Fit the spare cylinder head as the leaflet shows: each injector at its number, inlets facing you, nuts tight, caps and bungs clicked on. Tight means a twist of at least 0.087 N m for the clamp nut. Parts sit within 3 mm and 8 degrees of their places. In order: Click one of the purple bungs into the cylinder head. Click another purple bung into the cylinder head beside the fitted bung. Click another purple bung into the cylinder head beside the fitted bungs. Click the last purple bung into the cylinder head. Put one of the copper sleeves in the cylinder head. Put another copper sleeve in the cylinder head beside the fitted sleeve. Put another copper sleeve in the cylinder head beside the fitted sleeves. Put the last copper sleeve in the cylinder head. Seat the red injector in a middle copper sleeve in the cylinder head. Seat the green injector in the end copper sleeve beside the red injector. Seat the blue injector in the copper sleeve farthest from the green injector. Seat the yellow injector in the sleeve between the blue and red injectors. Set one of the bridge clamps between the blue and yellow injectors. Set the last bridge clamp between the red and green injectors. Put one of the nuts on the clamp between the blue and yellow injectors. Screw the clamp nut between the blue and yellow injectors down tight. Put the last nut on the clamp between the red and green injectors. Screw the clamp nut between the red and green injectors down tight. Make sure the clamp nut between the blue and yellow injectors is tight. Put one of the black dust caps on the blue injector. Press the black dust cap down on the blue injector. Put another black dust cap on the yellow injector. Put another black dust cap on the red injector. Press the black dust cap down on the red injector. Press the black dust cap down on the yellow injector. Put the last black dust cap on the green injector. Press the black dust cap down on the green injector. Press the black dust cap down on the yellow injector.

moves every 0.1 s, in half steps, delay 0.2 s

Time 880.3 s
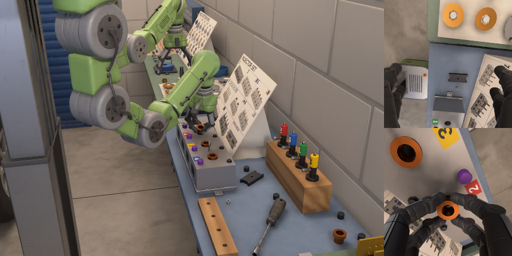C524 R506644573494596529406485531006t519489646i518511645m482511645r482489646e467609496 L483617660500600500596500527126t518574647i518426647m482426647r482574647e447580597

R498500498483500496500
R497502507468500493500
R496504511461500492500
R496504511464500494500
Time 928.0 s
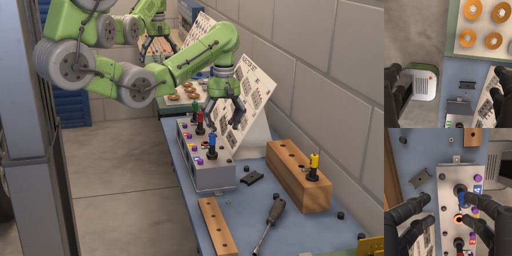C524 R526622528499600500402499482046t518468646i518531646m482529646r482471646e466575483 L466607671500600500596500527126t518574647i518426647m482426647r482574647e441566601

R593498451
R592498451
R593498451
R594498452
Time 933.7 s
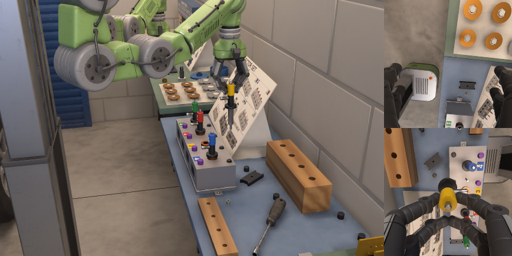C524 R525600547501600500402501482016t519484646i518516646m482506642r482495642e473563495 L466607671500600500596500527126t518574647i518426647m482426647r482574647e441566601

R445532539i502476489
R461520527i502476489
R480508513i502476489
R492502502i502476489
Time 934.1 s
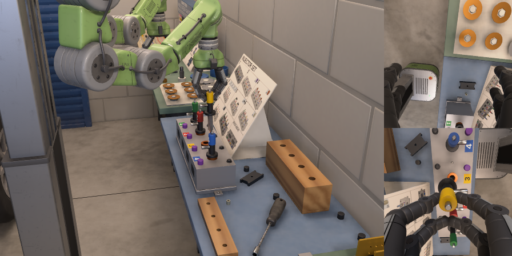C524 R511610558500600500402500482016t519484646i518516646m482506642r482495642e468570498 L466607671500600500596500527126t518574647i518426647m482426647r482574647e441566601

Ri502476489
Ri502476489
Ri502476489
Ri502476489
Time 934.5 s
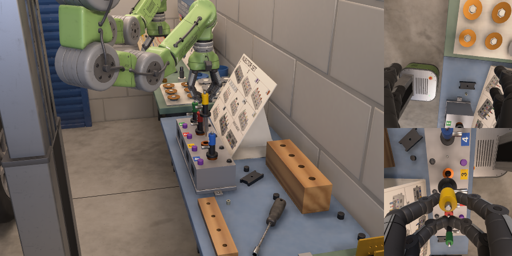C524 R508611560500600500402500482016t519484646i518516646m482506642r482495642e467571498 L466607671500600500596500527126t518574647i518426647m482426647r482574647e441566601

Ri502476489
R498494498i502476489
Ri503476489
Rt499516493i503476489
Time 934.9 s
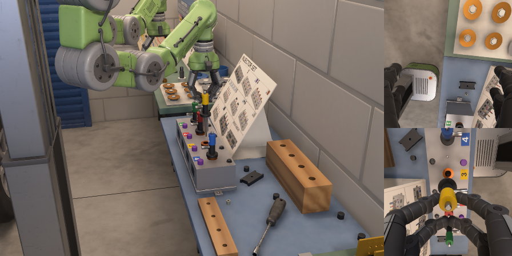C524 R508611560500600500402500482016t519484646i518516646m482506642r482495642e467571498 L466607671500600500596500527126t518574647i518426647m482426647r482574647e441566601

Ri503476489
Ri503476489
R498502492t500516493i503476489
R498508484i503476489
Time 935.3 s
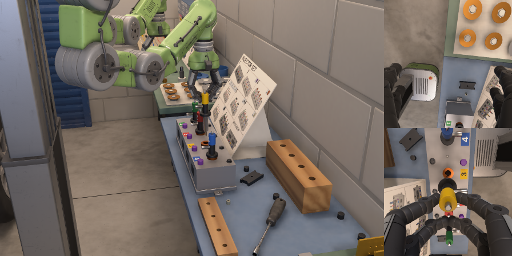C524 R508611560500600500402500482016t518484646i518516646m482506642r482495642e467571498 L466607671500600500596500527126t518574647i518426647m482426647r482574647e441566601

R498510480498500500500i503476489
R497512484i503476489
R498512490i503476489
R499512496i503476489
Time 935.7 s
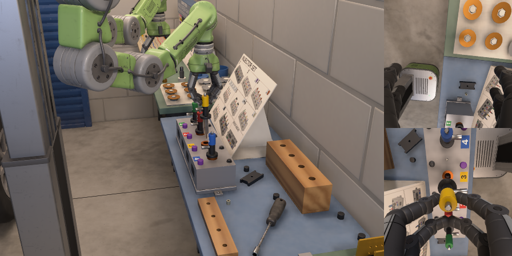C524 R508613558500600500402500482016t518484646i518516646m482506642r482495642e466572497 L466607671500600500596500527126t518574647i518426647m482426647r482574647e441566601

R500514498i503476489
R498520498i503476489
R497526497i503476489
R497532497i503476489
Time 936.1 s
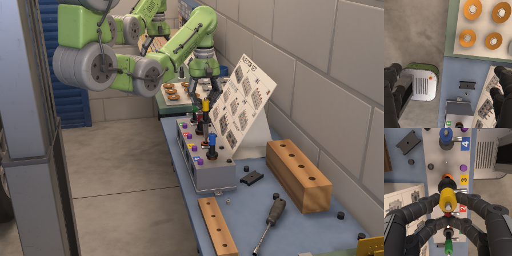C524 R508616557500600500402500482016t518484646i518516646m482506642r482495642e466574496 L466607671500600500596500527126t518574647i518426647m482426647r482574647e441566601

R497538497i503476489
R498538498i503476489
R498536498i503476489
R498532498i502476489
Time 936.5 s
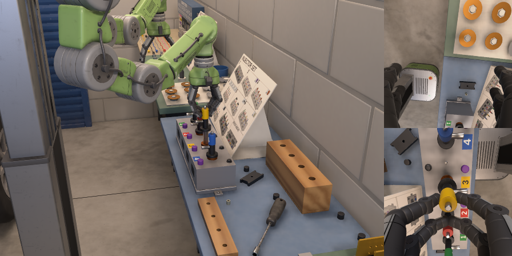C524 R508624557500600499402500482016t518484646i518516646m482506642r482495642e465578495 L466607671500600500596500527126t518574647i518426647m482426647r482574647e441566601

R497526497i502476489
R497520497i502476489
R499516496i502476489
R500512498i502476489
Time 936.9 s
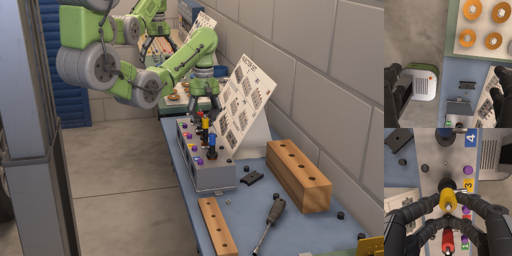C524 R508632557500600499402500482016t518484646i518516646m482506642r482495642e465582494 L466607671500600500596500527126t518574647i518426647m482426647r482574647e441566601

R498506498i502476489
Ri502476489
Ri502476489e497484497
Ri502476489
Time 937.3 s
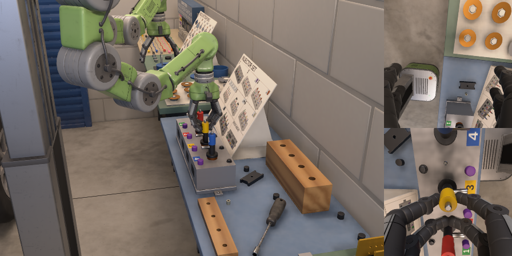C524 R508634557500600500402500482016t518484646i518516646m482506642r482495642e465583494 L466607671500600500596500527126t518574647i518426647m482426647r482574647e441566601

Ri502476489
Ri502476489
R499500496t500508497i501488495m500493497r500507497 L503506493500494498500t500494500i500506500m500506500r500494500
R499502496t500501500i500499500m500499500r500501500 L513520483500482498500t500489500i500511500m500511500r500489500
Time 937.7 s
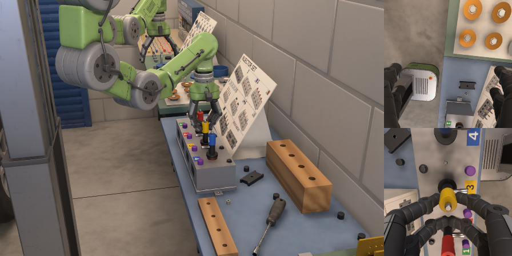C524 R508634557500600500402500482016t518484646i518516646m482506642r482495642e465582494 L466607671500600500596500527126t518574647i518426647m482426647r482574647e441566601

Rt500499500i500501500m500501500r500499500 L521532475500470500500t500488500i500512500m500512500r500488500
R497500497t500499500i500502500m500501500r500498500 L526538470500464500500t500491500i500511500m500511500r500489500
R497496497t500498500i500502500m500502500 L530542469500462500500t500494500i500511500m500511500r500489500
R497490497t500498500i500503500m500502500r500498500 L531544466500462500500t500495500i500511500m500511500r500489500
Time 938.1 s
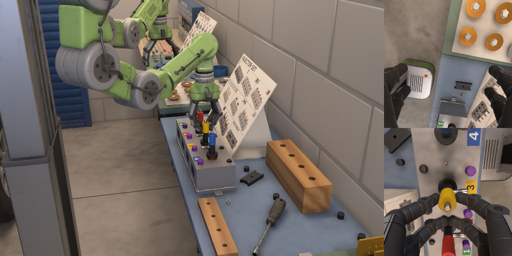C524 R509634557500600500402500482018t518483646i518517647m482507643r482493643e465582494 L469611669500600500592500538112t518564647i518436647m482436647r482564647e442569599

R499480494t500491500i500508500m500513502r500487502 L529544467500462500500t500495500i500511500m500511500r500489500
R502468489t501485500i500513500m500520503r500479503 L528544467500460500500t500493500i500511500m500511500r500489500
R510460471t501484500i500515500m500524503r500476503 L528542469500460500500t500492500i500511500m500511500r500489500
R518458445t501491500m500518502r500482502 L530542469502462498500t500492500i500510500m500510500r500490500
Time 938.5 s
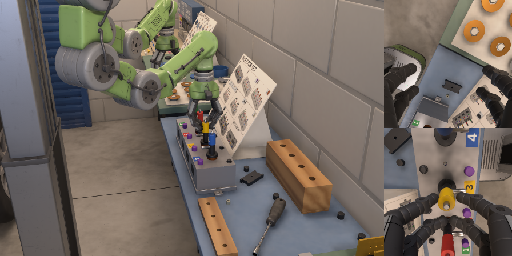C524 R508632556500600500402500482030t518476647i518523647m482514644r482486644e465581494 L476622661500600500576500565089t518555647i518450647m482450647r482550647e443579594

R526458425 L529542467502462498500t500492500i500505500m500505500r500495500
R530458413r500495500 L529544465500460500500t500491500i500504500m500504500r500496500
R531462407m500502500 L529544467500460500500t500496500i500501500m500501500r500499500
R532464405 L528544469500462500500t500494499i500514498m500514498r500486498
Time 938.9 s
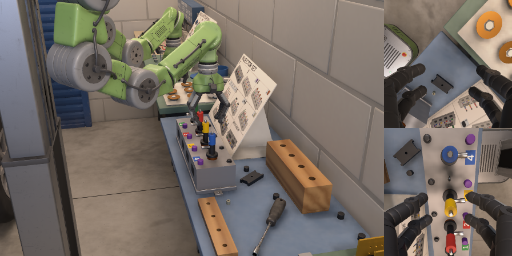C524 R512624547500600500402500482054t519464647i518535647m482534647r482466647e464579489 L482630656500600500557500582071t518547647i518460647m482460647r482540647e443584590

R532468405 L528542469500462498500t500499500i500501500m500501500r500499500
R534472404 L530542469502460498500t500494499i500506499m500506499r500494499
R536478402 L528544469502460500500t500498500i500494500m500494500r500506500
R538486402 L530542469500460500500i500496500m500496500r500504500
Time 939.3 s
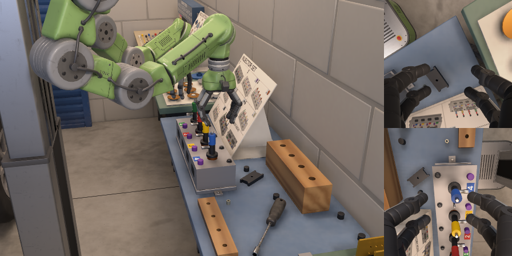C524 R520616525500600501402500482055t519464647i518536647m482535647r482464646e461574479 L489641649500600500527500596057t518540647i518467646m482467646r482533646e444590586

R542494403 L530542469500462498500
R546498404 L529544467502462498500
R546502404 L528540469502464500500
R546506404 L523536474500468500500
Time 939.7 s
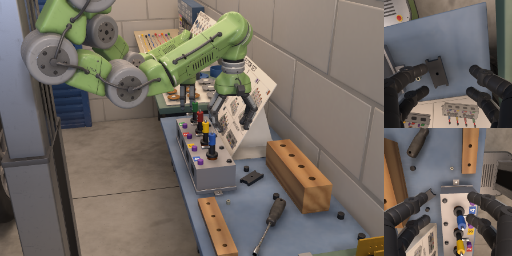C524 R527613507500600500402500482055t519464647i518536647m482535647r482464646e460572475 L495650643500600500502500600059t518538646i518463646m482463646r482537646e445592585

R540510403 L515524482500476498500
R531514401 L506510490
R525516398500500498500
R521520399
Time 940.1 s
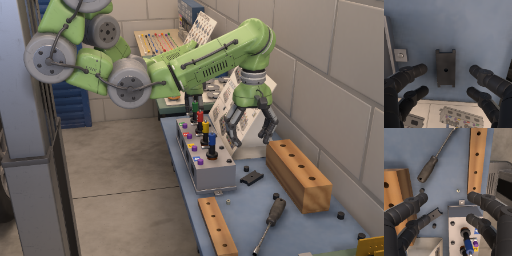C524 R538615484499600500402499482055t519464647i518536647m482535647r482464646e465571472 L501658638500600500478500598059t518538646i518463646m482463646r482537646e446594583

R521520401e516496482 Le500502500
R523520409e520496481
R520516424e521500483
R515512446e518502488
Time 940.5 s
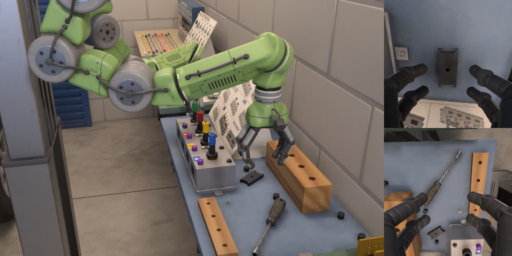C524 R543619463499600501402499482055t519464647i518536647m482535647r482464646e468571467 L501658638500600500478500598059t518538646i518463646m482463646r482537646e446594583

R509508465e510502492
Re503502497
hold
hold
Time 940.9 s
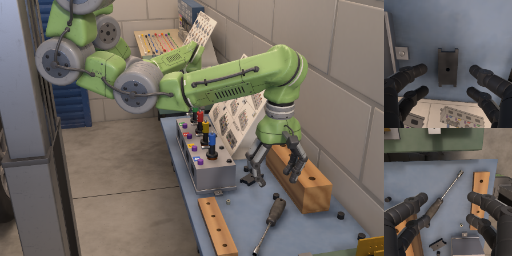C524 R546622453499600501402499482055t519464647i518536647m482535647r482464646e471571465 L501658637500600500478500598059t518538646i518463646m482463646r482537646e446595583

hold
hold
hold
hold
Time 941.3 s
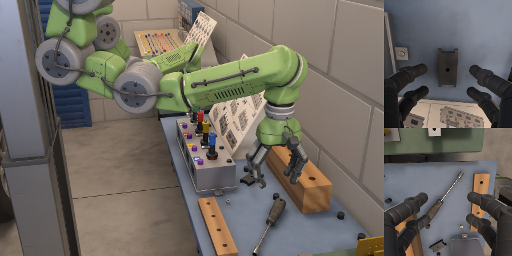C524 R546622453500600500402500482055t519464647i518536647m482535647r482464646e471571465 L501658638500600500478500598059t518538646i518463646m482463646r482537646e446595583

R498500500 L498522498t500495500i500505500m500505500r500495500
L495546497t500489500i500511500m500511500r500489500
R498498500 L495550497t500488500i500512500m500512500r500488500
L498538498t500488500i500512500m500512500r500488500
L498520498t500497499i500505499m500505499r500495499
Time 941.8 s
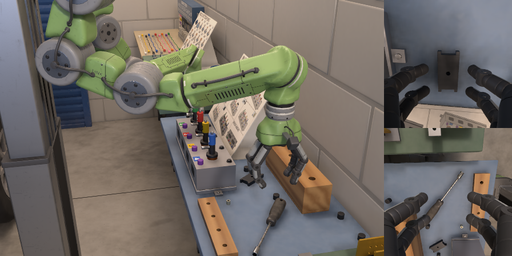C524 R546622453500600500402500482055t519464647i518536647m482535647r482464646e471571465 L500663637500600500478500598051t518533647i518466646m482466646r482534646e446595583

Lt500488497i500517495m500517495r500483495
Lt500479491i500530487m500530487r500470487
Lt500472488i500538481m500537481r500462481
Lm500536482
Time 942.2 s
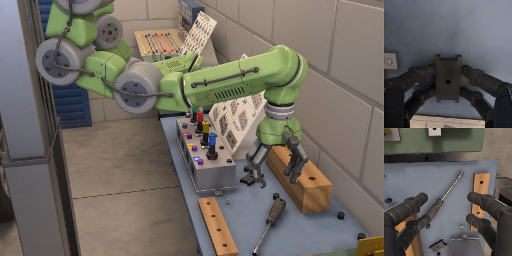C524 R546622453500600500402500482055t519464647i518536647m482535647r482464646e471571465 L500668637500600500478500598033t518524646i518476646m482476646r482524646e446596583

Li500536482r500464482
hold
L498496500
L500478498
L501458494
L502440479500510500500
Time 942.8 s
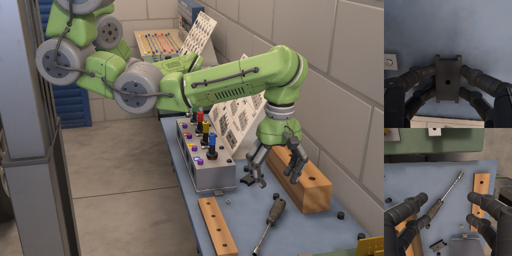C524 R546622453500600500402500482055t519464647i518536647m482535647r482464646e471571465 L500667637500600500478500598030t518522646i518477645m482477645r482523645e446596583

L502432465500520500500
L507426456500530500500
L511424448500536500500
L517422447498538500500
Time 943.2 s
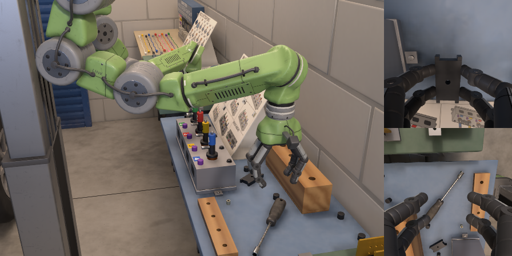C524 R546622454500600500402500482055t519464647i518536647m482535647r482464646e471571465 L501655632500600501488499599030t518522646i518477645m482477645r482523645e444595580

L524420450498538502500
L530418450498540502500
L534420449498540500500
L534424443498540500500
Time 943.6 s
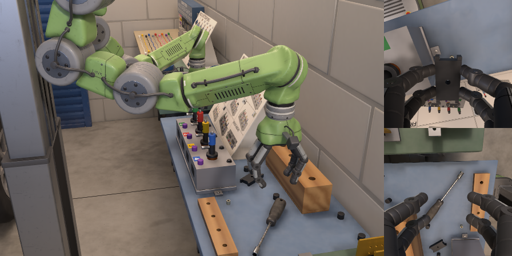C524 R546622453500600500402500482055t519464647i518536647m482535647r482464646e471571465 L506636620500600501519499598030t518522646i518477645m482477645r482523645e444591577

L533428437500540500500
L533442427500540500500
L530456415498540500500
L526474406498540500500
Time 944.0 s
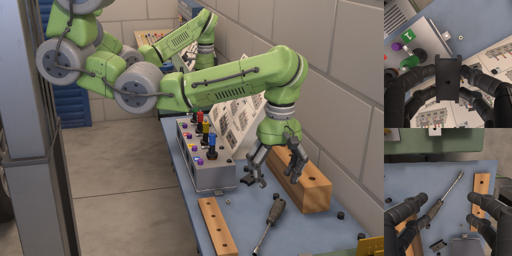C524 R546622453500600500402500482055t519464647i518536647m482535647r482464646e471571465 L513622607500600501547499588030t518522646i518477645m482477645r482523645e447584575

L523486399498538500500
L515494394498538500500
L509496392498538500500
L502496389498538498500
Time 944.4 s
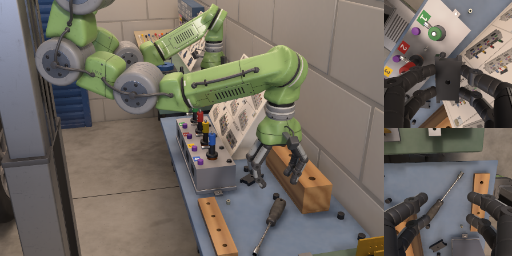C524 R546622453500600500402500482055t519464647i518536647m482535647r482464646e471571465 L518619588500600501567500574030t518522646i518477645m482477645r482523645e448582571

L494498391498536498500
L486498399498534500500
L480498408498534500500
L479500423498534500500
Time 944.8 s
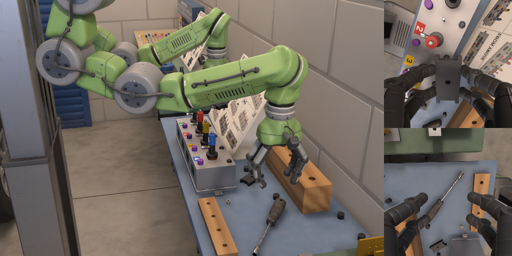C524 R546622453500600500402500482055t519464647i518536647m482535647r482464646e471571465 L518619565500600501585500553030t518522646i518477645m482477645r482523645e446582567

L482500438498532500500
L484502448498530500500
L486506454500526500500
L485516460500520498500
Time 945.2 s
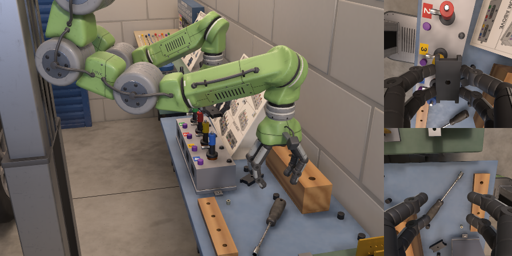C524 R546622453500600500402500482055t519464647i518536647m482535647r482464646e471571465 L515619549500600501595500531030t518522646i518477645m482477645r482523645e444582564

L487522468498512498500
L490514484498506500500
L495502495
hold
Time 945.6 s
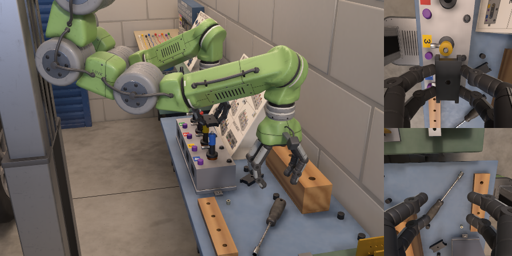C524 R546622453500600500402500482055t519464647i518536647m482535647r482464646e471571465 L512623541500600500598500518030t518522646i518477645m482477645r482523645e442584563

hold
hold
hold
L498498502
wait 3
L496504501
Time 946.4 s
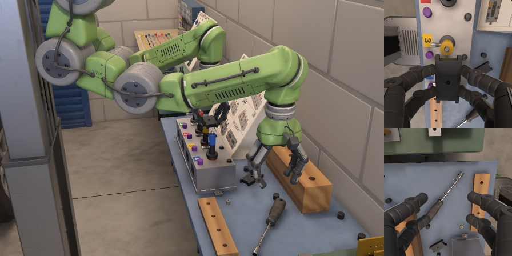C524 R546622453500600500402500482055t519464647i518536647m482535647r482464646e471571465 L512623541500600500598500518030t518522646i518477645m482477645r482523645e442584563

L496510501
L496514499e496504501
L496514499e496502501
L496516501e494502501
L498518500
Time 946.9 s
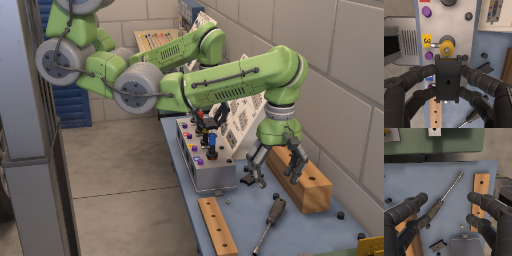C524 R546622453500600500402500482055t519464647i518536647m482535647r482464646e471571465 L512626541500600500598500518030t518522646i518477645m482477645r482523645e441585563

L498522500
L498526500
L497530503
L498528500
